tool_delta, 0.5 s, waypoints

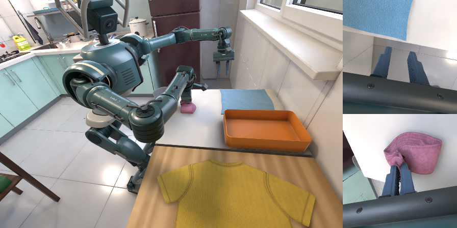R 28 446 679, 2 89 46, -7 46 -88, 5. L 259 405 856, 1 98 -18, -97 6 23, 30. Base. Camera 1269, -7 62 78, 99 12 0

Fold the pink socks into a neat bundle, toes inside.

R505523510506504508495 L500500499 B499500500
